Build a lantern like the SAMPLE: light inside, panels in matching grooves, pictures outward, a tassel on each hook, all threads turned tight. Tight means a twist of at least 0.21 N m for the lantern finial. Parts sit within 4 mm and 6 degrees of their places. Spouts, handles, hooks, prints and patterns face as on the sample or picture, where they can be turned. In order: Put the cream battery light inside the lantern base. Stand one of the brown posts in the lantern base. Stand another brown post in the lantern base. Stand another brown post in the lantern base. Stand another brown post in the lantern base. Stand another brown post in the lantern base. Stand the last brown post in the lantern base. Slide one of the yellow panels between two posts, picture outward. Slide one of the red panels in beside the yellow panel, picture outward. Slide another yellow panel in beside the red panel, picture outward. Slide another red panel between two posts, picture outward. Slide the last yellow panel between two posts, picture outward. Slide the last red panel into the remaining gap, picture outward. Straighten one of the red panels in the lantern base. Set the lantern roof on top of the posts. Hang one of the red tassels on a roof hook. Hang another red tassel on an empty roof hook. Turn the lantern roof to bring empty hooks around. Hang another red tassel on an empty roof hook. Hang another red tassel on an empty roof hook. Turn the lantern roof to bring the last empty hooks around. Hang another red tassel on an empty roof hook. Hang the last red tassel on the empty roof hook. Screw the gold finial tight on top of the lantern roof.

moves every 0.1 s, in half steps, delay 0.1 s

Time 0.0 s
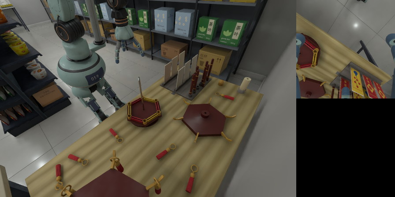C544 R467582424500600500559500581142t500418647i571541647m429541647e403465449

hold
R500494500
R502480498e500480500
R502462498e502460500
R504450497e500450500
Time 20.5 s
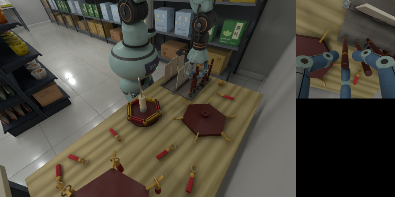C544 R553605395500600500578500563028t500478646i519511646m481511646e525463418

hold
hold
Rt500504500i496498500m504498500
hold
Rt500504500i496497500
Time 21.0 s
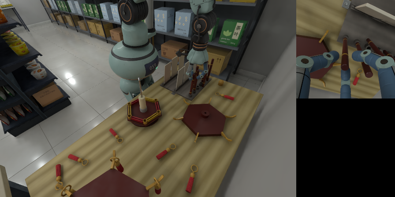C544 R553605395500600500578500563023t500480646i517510647m483510646e525463418

Rt500504500i496497500m504498500
Rt500504500i496497500m504498500
Rt500504500i496498500m504498500
Rt500504500i496498500m504498500
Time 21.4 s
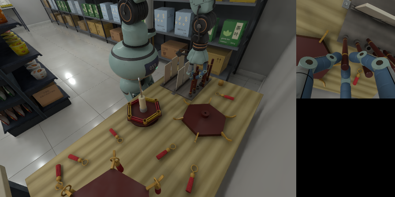C544 R553605395500600500578500563013t500485646i512507647m488508646e525463418

Rt500504500i496498500m504497500
Rt500501500i499499500m501499500
Rt500507496i490494494m509494494
Rt500514492i482489487m518490488
Rt500518489i476487482m523487483
R500486500i478487484
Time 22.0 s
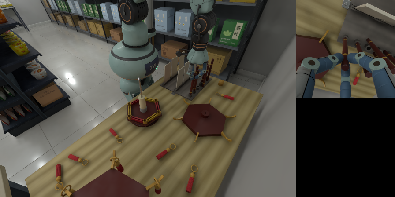C544 R553605395500600500578500563008t500488646i510506646m490506646e525463418

R498462498
R486448490
R468452474m521487485
R449462457
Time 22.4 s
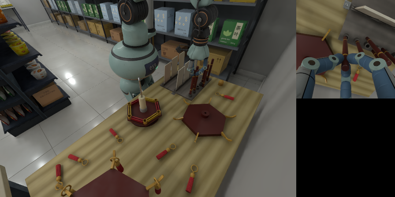C544 R551597393500600500578500563007t500488645i509506646m490506646e518457421

R433470441
R423476432
R419478431
R419476431
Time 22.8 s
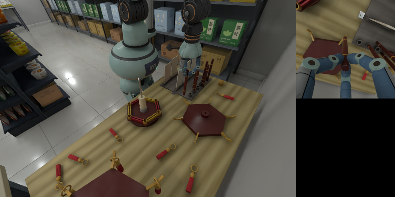C544 R535590380500600500578500563007t500488645i509506646m490506646e507454418

R417476431
R415476432
R414476436
R411476446
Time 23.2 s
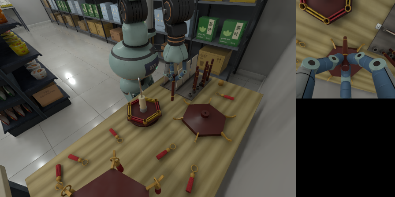C544 R517585366500600500578499563007t500488645i509506646m490506646e498453415

R404476453
R398476465
R398476477
R395478485
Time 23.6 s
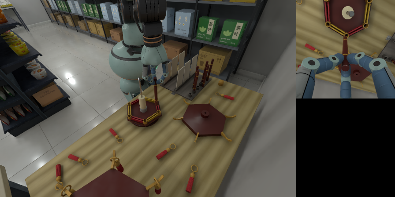C544 R496580357501600500578499563007t500488645i509506646m490506646e489452414

R394478491
R402484492
R414496494
R441522495
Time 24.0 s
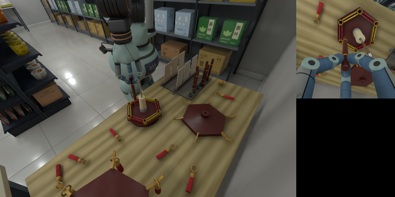C544 R473576355501600500578499563007t500488645i509506646m490506646e481451415

R467554497
R488570500
R496562501
R500540500
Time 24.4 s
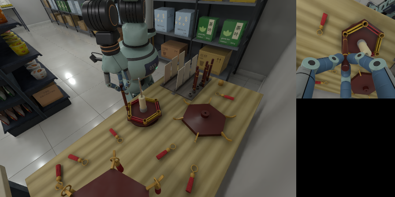C544 R467587354500600500578500563007t500488645i509506646m490506646e478456405

hold
hold
hold
hold
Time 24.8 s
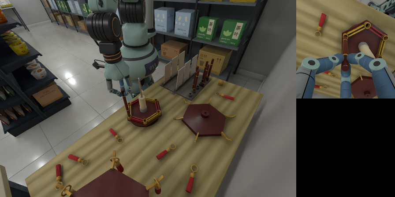C544 R467590354500600500578500563007t500488645i509506646m490506646e478457404

R500510500
R500516500500500498500
R500516500
R500510500
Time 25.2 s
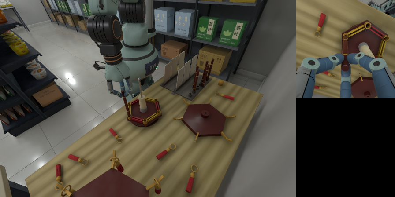C544 R467593354500600500578500563007t500488645i509506646m490506646e478458402

R500508500
R500508500
R500506500
hold
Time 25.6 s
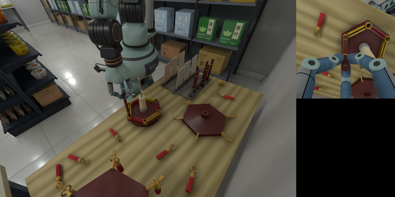C544 R467595354501600500578500563007t500488645i509506646m490506646e477459401

hold
R500514500
R500526502
R500530502
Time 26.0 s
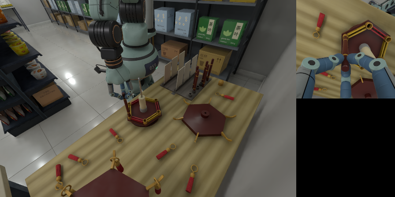C544 R467596354501600500578500563007t500488645i509505645m490506645e477460399

R500534502502500502500
R500530500
hold
R500508502
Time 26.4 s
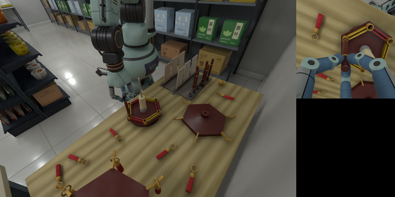C544 R467599354500600500578500563007t500488645i509505645m491506645e477462397

R500502502
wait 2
Rt500513493i483490489m516490489
Rt500504498i494497497m506497497
Rt500499500i501500500m499500500
Rt500497500i503502500m497502500
Rt500495500i504502500m496502500
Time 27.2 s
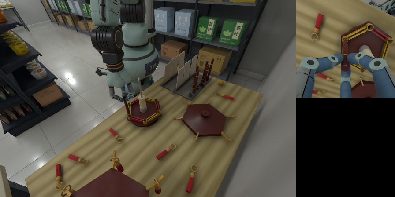C544 R467599354500600501578500563010t500486645i511506646m489506646e477462397

R500502500t500492500i508505500m492504500
Rt500493501m493504501
Rt500496501i505503501
R500496500
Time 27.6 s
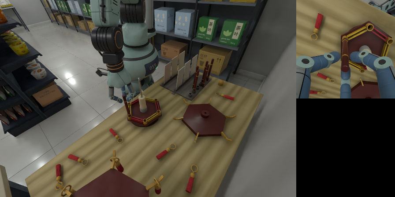C544 R467599354500600501578500563026t500478646i518510646m482510646e477462397

R500474500
R500448500
R500422500500498500500
R502406500500496500500
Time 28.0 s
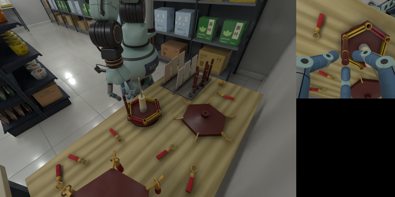C544 R467591354500600501577500563028t500478646i519511647m481511646e478456405

R509408505500494500500
R520420511500492500500
R544452522502490500500
R566482535502490498500
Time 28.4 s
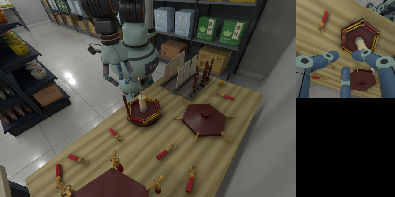C544 R470573356500600500574500567028t500478646i519511647m481511646e482449419

R581506543500488498500
R590518545500486500500
R592524547500486500500
R592526549502486498500
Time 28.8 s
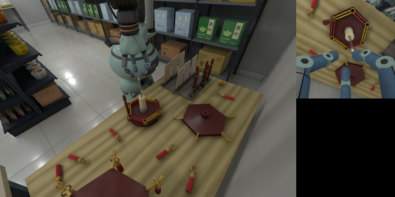C544 R488574366499600500567500574028t500478646i519511647m481511646e488448425

R592526551502486498500
R592524549500486498500
R592524547500486498500
R592524549502486498500
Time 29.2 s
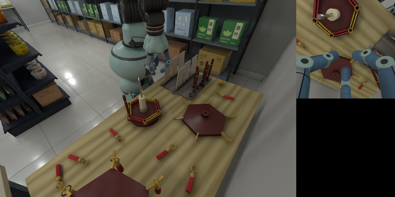C544 R506579375499600500560500580028t500478646i519511647m481511646e492448427

R592524549502486498500
R594526549500486498500
R592526547500486498500
R594526547502486498500
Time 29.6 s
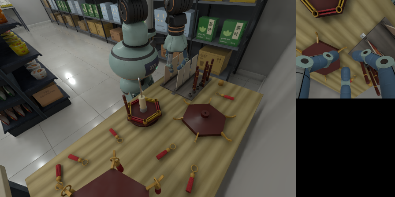C544 R529585387499600500550501587028t500478646i519511647m481511646e503450427

R594524547502486498500
R594524549500486498500
R590524545500488498500
R581524541502488498500
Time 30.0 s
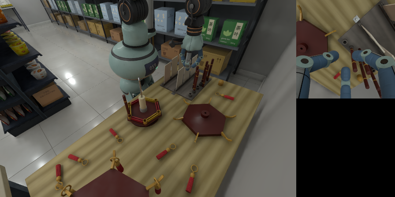C544 R549590398499600499541501591028t500478646i519511647m481511646e515454427

R557522530502492498500
R535520517502496498500
R515512508
R504504501
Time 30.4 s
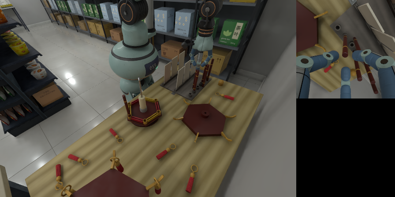C544 R560594403500600500536500593028t500478646i519511647m481511646e522457427

hold
hold
R500514498498498500500
R500526498
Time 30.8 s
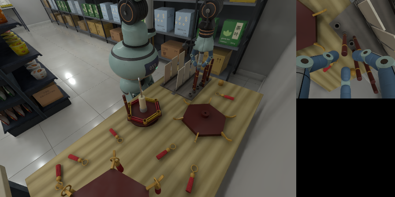C544 R560595403501600500536500593028t500478646i519511647m481511646e523458426

R500534498500500502500
R500536498
R500532500
R500526500
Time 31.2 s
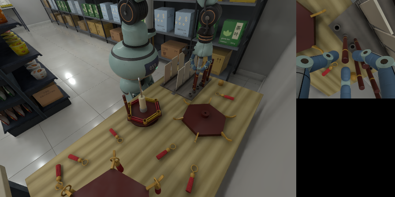C544 R560602403499600500535500594028t500478646i519511647m481511646e528462423

R500516500
hold
hold
hold
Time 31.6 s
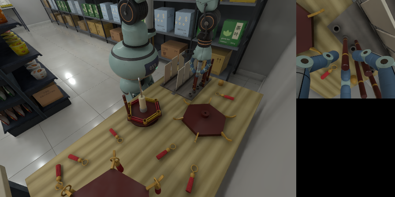C544 R560605403499600500535500594028t500478646i519511647m481511646e529464422

Rt500504500i496498500m503498500
hold
Rt500505500i495497500m504498500
Rt500504500i495497500m504498500
Rt500504500i495497500m504498500
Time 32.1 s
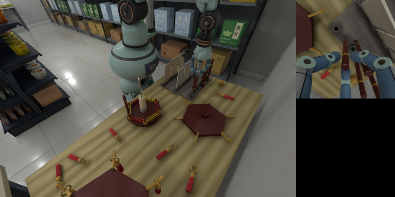C544 R560605403500600500535500594020t500482646i515509647m484509646e529464422

Rt500504500i495497500m504498500
Rt500504500i495497500m504498500
Rt500505500i495497499m504498500
Rt500499500i500500499m502499500
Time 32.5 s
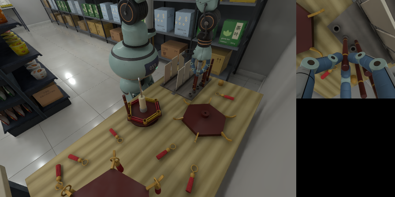C544 R560605403500600500535500594011t500486647i511506647m488507647e529464422

Rt500507496i490494494m508495495
Rt500514492i481489487m517490488
Rt500517490i478487485m520488486
R500488500t500513493i483490489m515491490
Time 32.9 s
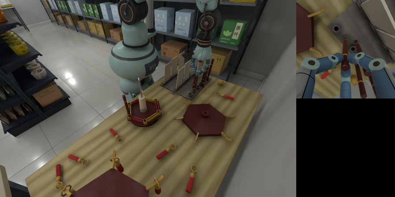C544 R560605403500600500535500594008t500487646i509505646m489506646e529464422

R498464500
R485450496500502500500
R464448491500504500500
R441456482500506500500
